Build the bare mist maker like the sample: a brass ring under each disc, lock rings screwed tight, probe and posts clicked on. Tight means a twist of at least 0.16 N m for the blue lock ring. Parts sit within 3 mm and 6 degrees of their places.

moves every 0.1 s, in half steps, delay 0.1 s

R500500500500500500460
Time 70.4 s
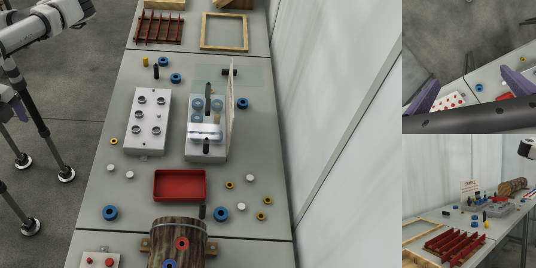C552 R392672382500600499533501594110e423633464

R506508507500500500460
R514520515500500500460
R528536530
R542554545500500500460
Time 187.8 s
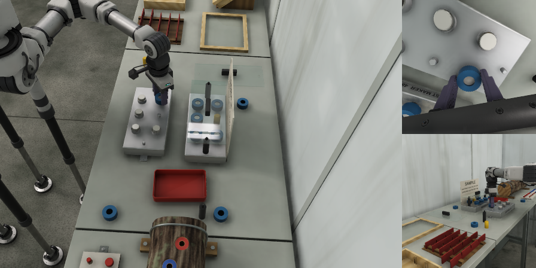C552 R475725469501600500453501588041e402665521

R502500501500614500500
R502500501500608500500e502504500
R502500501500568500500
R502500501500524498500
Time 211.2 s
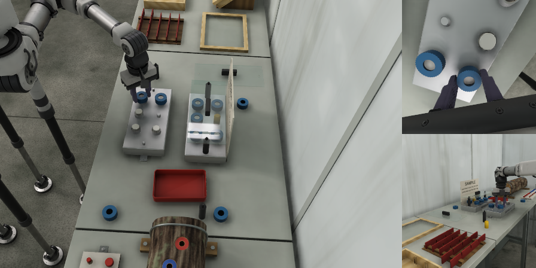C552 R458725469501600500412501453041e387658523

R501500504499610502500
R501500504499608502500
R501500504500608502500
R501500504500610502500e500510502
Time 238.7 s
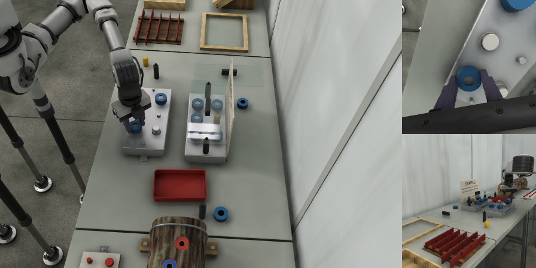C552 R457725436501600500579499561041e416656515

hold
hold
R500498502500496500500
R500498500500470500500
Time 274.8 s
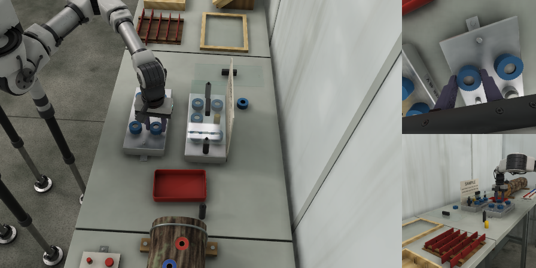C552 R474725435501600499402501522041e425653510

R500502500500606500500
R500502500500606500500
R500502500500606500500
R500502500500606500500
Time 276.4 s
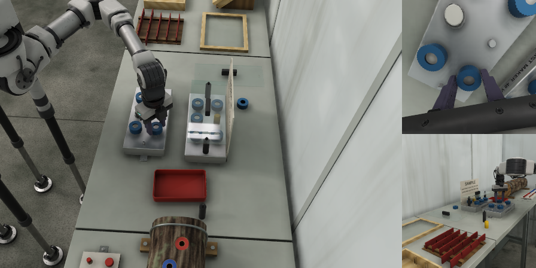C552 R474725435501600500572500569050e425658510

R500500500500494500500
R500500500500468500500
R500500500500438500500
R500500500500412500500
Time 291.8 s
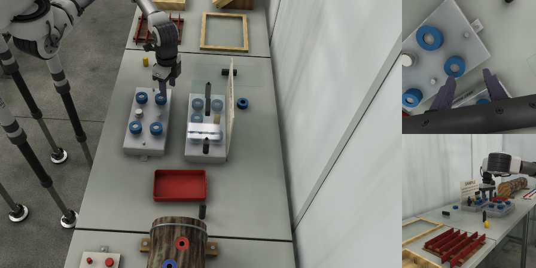C552 R482718475501600500544500590051e433653550

B496527499
B497522500
B498517500
B499510500
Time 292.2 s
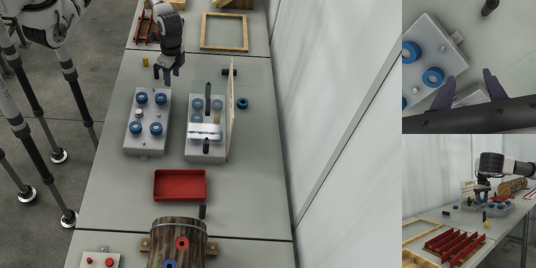C552 R485718487501600500544500590051e436653562

B500504500
hold
hold
hold
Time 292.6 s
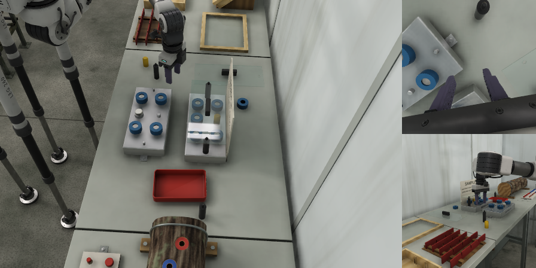C552 R485718490501600500544500590051e436653565

hold
R517496508500474500504
R533494516500444498500
R545492522499420496500
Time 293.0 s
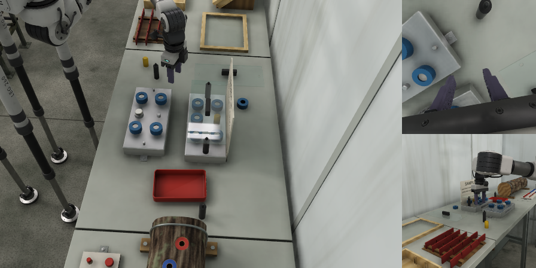C552 R488717491501600500532500595051e436653565

R547492523501404496500
R545490524501398498500
R543492522501396498500
R541492523503396497500
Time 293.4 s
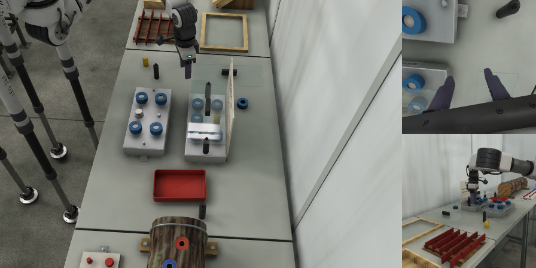C552 R498715496503600501462500593055e438649563

R540492521503396497500
R538492519503396497500
R536492522505394497500
R536492520505394497500
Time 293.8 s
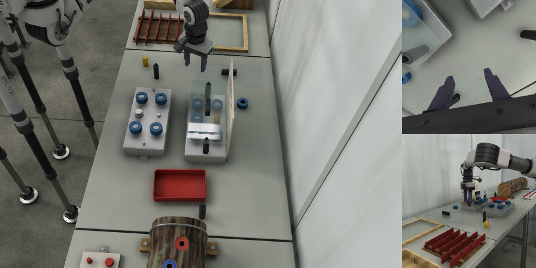C552 R506714500502600505408499539055e441645560

R536492520504396499500
R535492518504396499500
R536492520504396499500
R538492519504396501500
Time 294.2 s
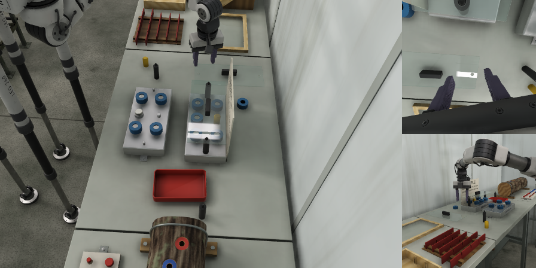C552 R514712504497600507407500462055e445641555

R540492519502396501500
R543494516502396501500
R549496512502398501500
R559498504502408501500
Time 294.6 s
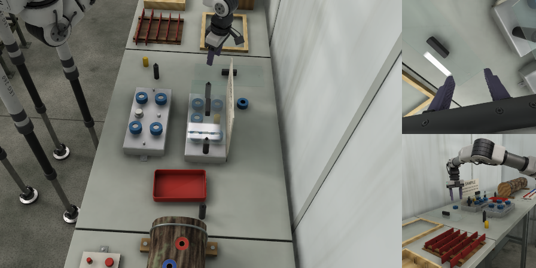C552 R523711508490599504461499408055e450640550

R568506491502424501500
R570520466500454502500
R566534442500484500500
R555544422
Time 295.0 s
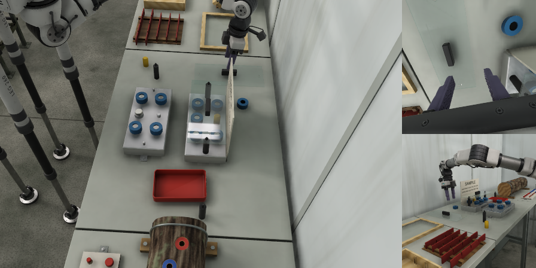C552 R537713504487599499507499400055e460644540

R543548411
R537548410
R532544416
R525534434
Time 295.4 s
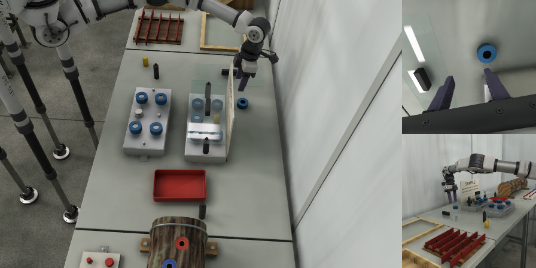C552 R547723485487599499507500400055e471652523

R518522456
R509510479
R502504493
hold
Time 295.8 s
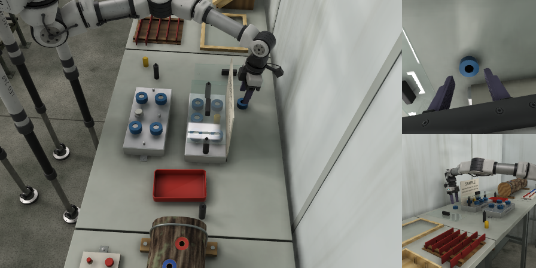C552 R550728477487599499507500400055e476657514

hold
R500518500501500498500
R502536500
R500544500
R500542498
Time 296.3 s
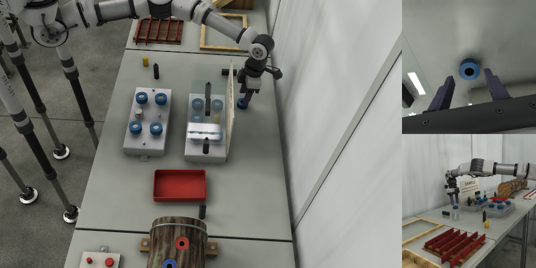C552 R550731477488599500507500400055e476659514

R500528500
R500512500
hold
hold
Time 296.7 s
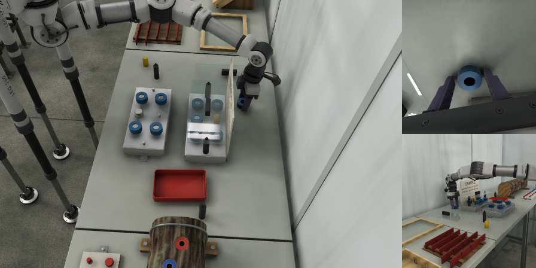C552 R550738477488599499507500400055e476662513

R500500500500500500481
hold
hold
hold
hold
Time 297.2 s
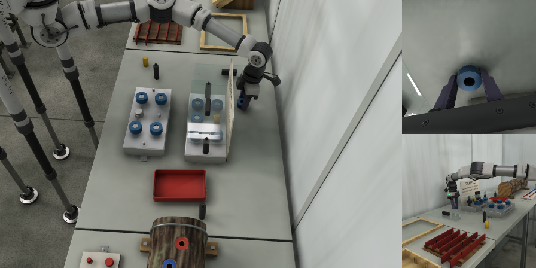C552 R550738477488599499507500400041e476662513

hold
R500500500500500500493
R500500500500500500504
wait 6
R500482500500498500500
R500460502500494500500
R496434507500484500500
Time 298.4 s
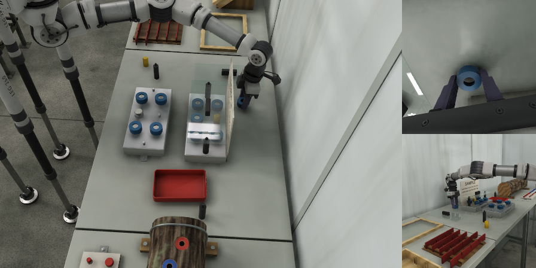C552 R550735477488599499508500400041e476661514

R491414515500474500500
R484406527500466500500
R477406539500460500500
R469412549498456500500
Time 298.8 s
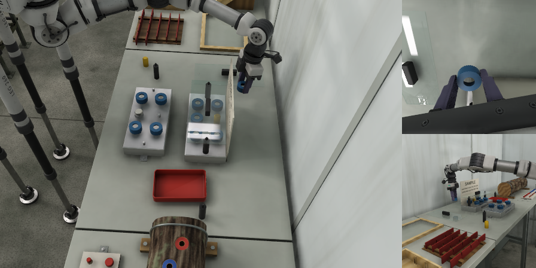C552 R547717481489599497528500404041e473651519

R463420557498454500500
R455430559499452502500
R445438553500452502500e444458566
R432456532500456502500e442482572
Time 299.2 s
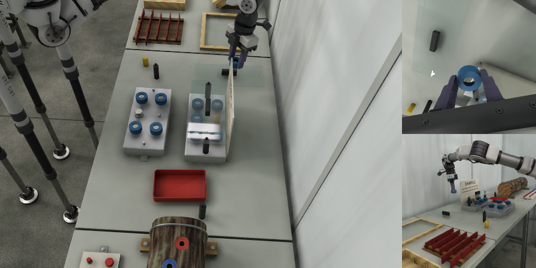C552 R538700493491599493560500420041e463639532

R419476506500460500500e444500572
R413500481500460500500e452516564
R412516460499462502500e457510550
R413526448499468502500e469498531
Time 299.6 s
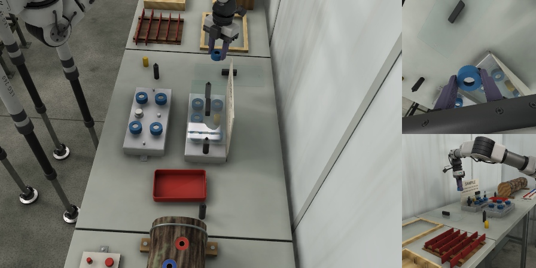C552 R521696493494599491582499442041e451637548

R413532443500474502500e476508527
R413532442500486500500e486524524
R413532443498496500500e490520517
R413532443
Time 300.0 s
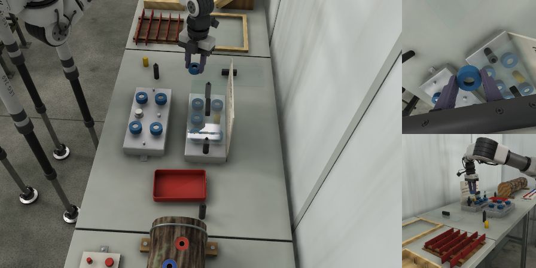C552 R502703481496599490589499455041e445639554

R414532445
R414532445
R414532445
R414530445
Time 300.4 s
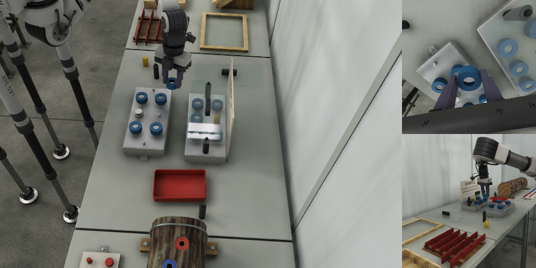C552 R483710469496599490589499455041e445639555

R414530445
R416528447e527500475
R424526451
R441522461
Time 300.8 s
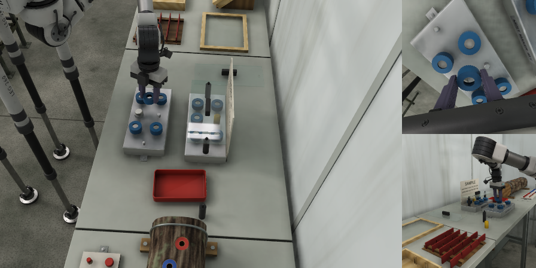C552 R465716458495599489589499455041e449638550

R461514475
R480506486
hold
hold
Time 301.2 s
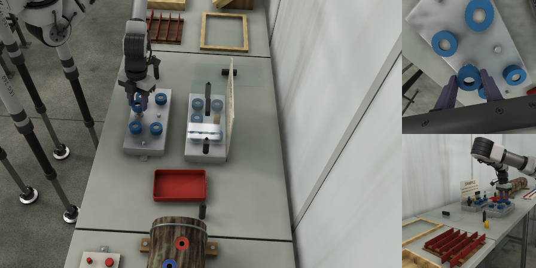C552 R457719453495599489589499455041e453637546

R500500500
R500502500
R500510498
R501518498
R501520498
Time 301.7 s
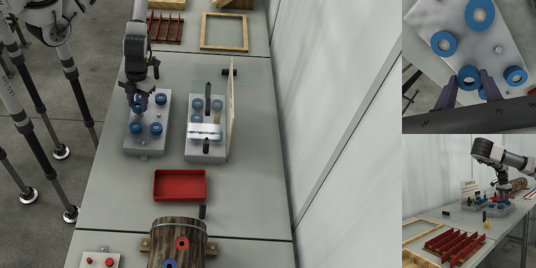C552 R457720453495599489589500455041e453638545

R502518500
R500514500
R500512500
R500510500
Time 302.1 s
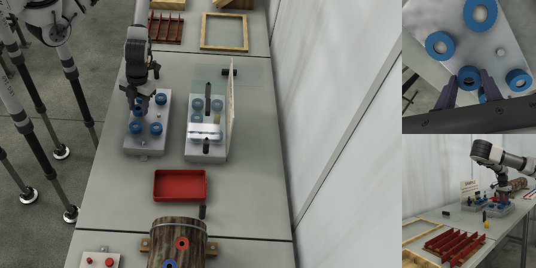C552 R458724452495599489589500455041e455639545

R500508500
R500506500498510500500
R500506500500522500500
R500506500500530500500
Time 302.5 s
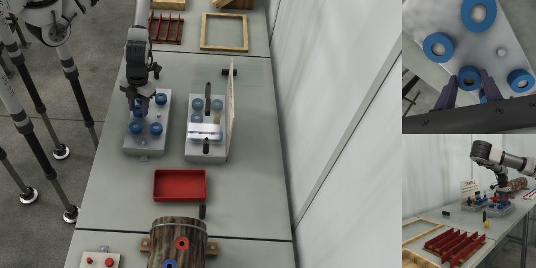C552 R458725452494599489587500451041e455640544

R500506500500532500500
R500506500500532500500
R500504500500532500500
R500504500500532500500
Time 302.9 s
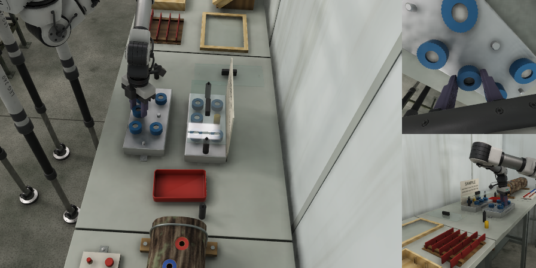C552 R458725452492599491574500432041e456642544

R500504500500532500500
R500504500500534500500
R500504500500534500500
R498504500500532500500
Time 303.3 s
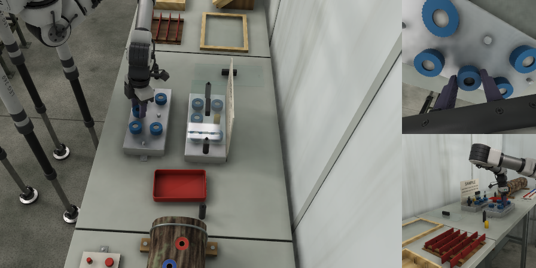C552 R458725452490599493555500416041e457643543

R498504500500530500500
R498504500500520500500
hold
hold
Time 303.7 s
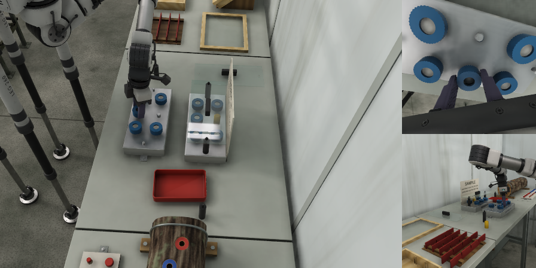C552 R458725452489599495540500408041e458644542

R498504500500500500510
R498504500500500500509
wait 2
R500502500
hold
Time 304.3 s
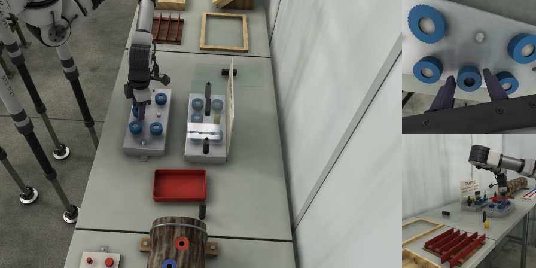C552 R457725452489599495540500408050e459644542

hold
R500498500503500495500
R502498500505500488500e505488488
R502498500506500484500
R500498500505500486500
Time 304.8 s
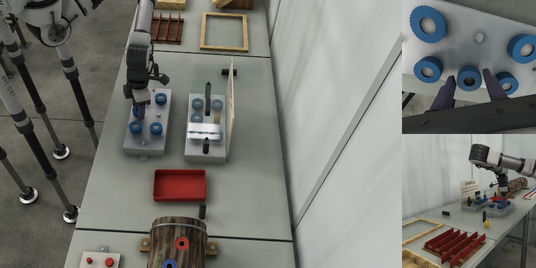C552 R458725452493600497540500408050e459643541

R500498500504500491500
hold
R500500500500500500500
hold
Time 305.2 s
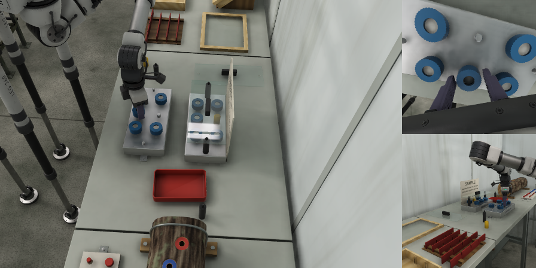C552 R458725452501600500540499408050e460640539

R500500500500496500500
R500502500500470500500
R500502500500440500500
R500500502500422500500
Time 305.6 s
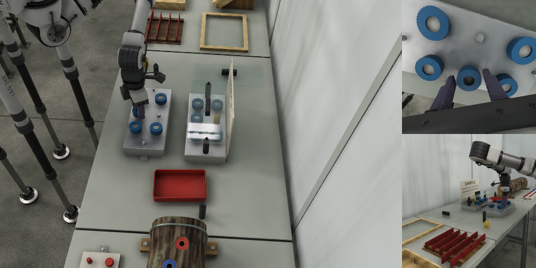C552 R458725452500600499548499412050e460639539

R500498502500416500500
R500500500500428500500
R500500500500448500485
R500500500500472500500
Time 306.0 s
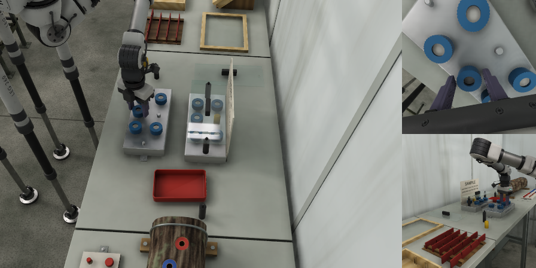C552 R458725453500600499588499452050e459636538

hold
hold
R500500500500500500500
hold
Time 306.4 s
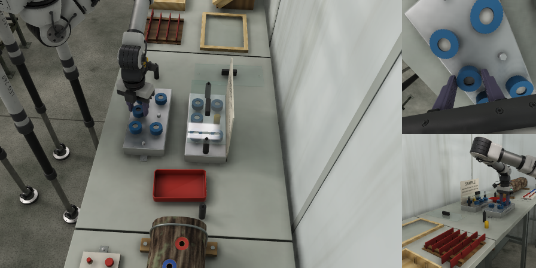C552 R458725453500600499593499464041e459636537

R500500500500504500500
R500500500500532500493
R500500500500562500504
R500500500500588500500
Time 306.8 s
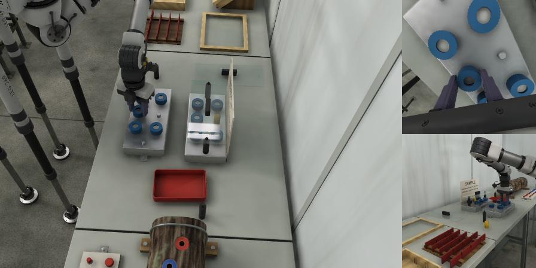C552 R458725453500600499589499455041e459636538

R498500500500604500500e504524507
R498500500500612500500
R498500500500612500500
R498500500500612500500
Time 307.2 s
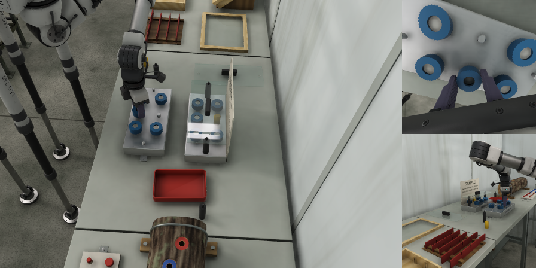C552 R458725453501600499536499407041e460640539

R498500500500614502500
R498500500500614502500
R498500500500612500500
R499502502500612500500
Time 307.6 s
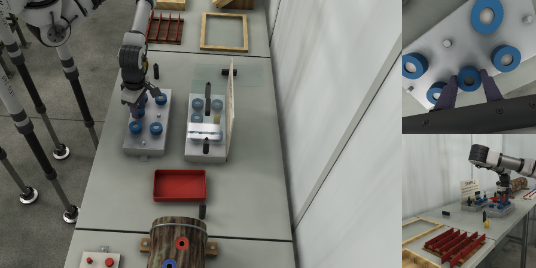C552 R458725452500600499455499411041e460643540

R499502502500614500500
R499502502500614500500
R499502502500612500500
R499502502500612500500e501516504
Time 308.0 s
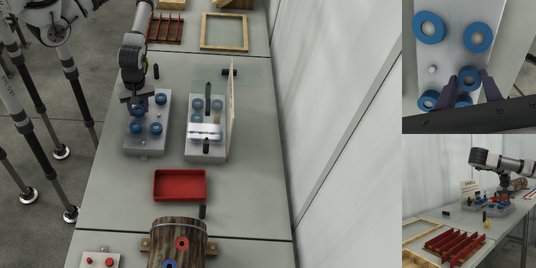C552 R458725452500600499403500475041e461646540

R499502502500614500500
R499502502500614500500
R500502502500612500500
R500502502500612500500
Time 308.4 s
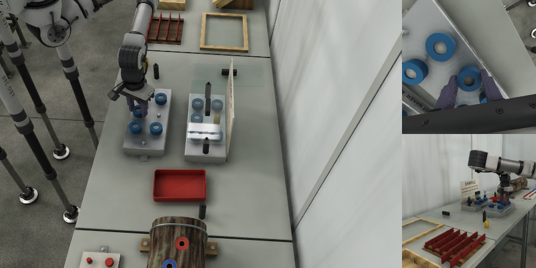C552 R458725452500600499417501555041e461649541

R500502502500612500500
R500502502500614500500
R500502502500614500500e501516504
R500502502500612500500
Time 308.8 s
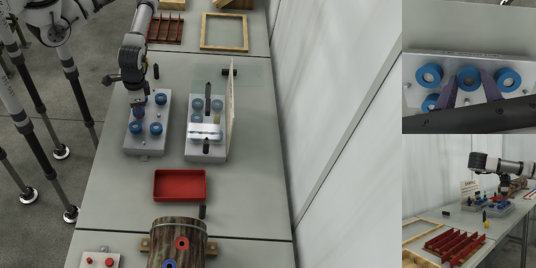C552 R458725452500600500486500599041e461651541

R500502500500612500500
R500502500500614500500
R500502500500614500500
R500502500500612502500
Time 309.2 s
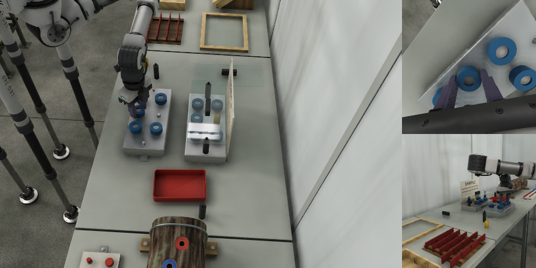C552 R458725453501600500564500576041e461653542

R500502500500604502500
R500502500500566500500
R500502500500526500500
hold
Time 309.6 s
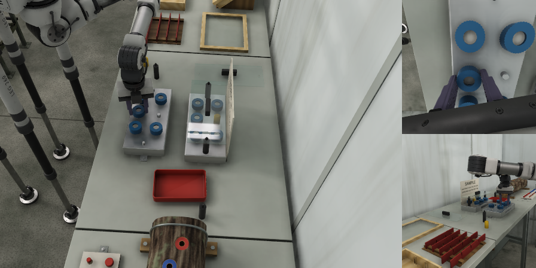C552 R458725453501600500598499517041e461654542

hold
R500502498500498502510
R500502498500498502509
hold
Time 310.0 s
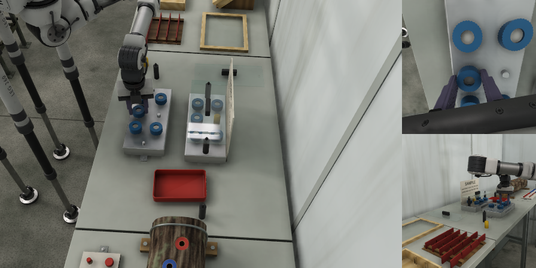C552 R458725453501600500599500515041e462654542

hold
R500500500500494500500
R500498500500468500500
R500498500500438500500e499502504
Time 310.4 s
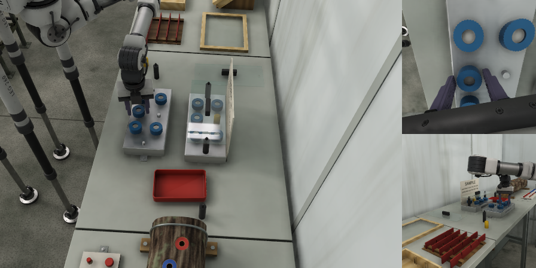C552 R458725453500600500598500520050e462654541

R500500500500410500500
R500502500500392498500
R500500500500386498500
R500500500500384500500
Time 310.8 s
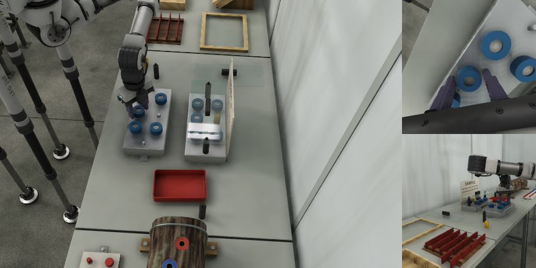C552 R458725453501600500563500578050e462654541

R500500500500384500500
R500500500500384500500
R500500500500384500500e500496498
R500500500500382500500
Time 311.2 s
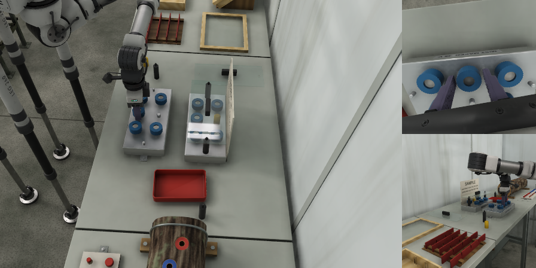C552 R458725453500600500481500598050e461651541

R500500500500382500500
R500500500500384500500
R500500500500384500500
R500500500500384500500
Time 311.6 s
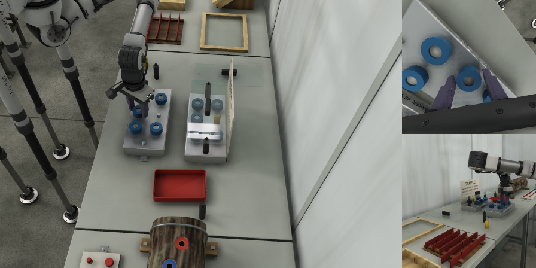C552 R458725453500600500413500549050e461649541

R500500500500382500500e498492500
R500500500500382500500
R500500500500384498500
R500500500501384498500
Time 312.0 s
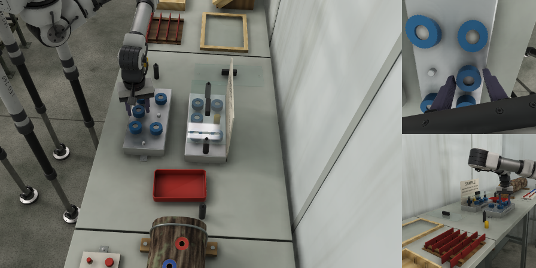C552 R458725453500600499407500464050e461647540

R500500500500384500500
R500500500500388500500
R500500502500412500500e498494500
R500500500500442500485
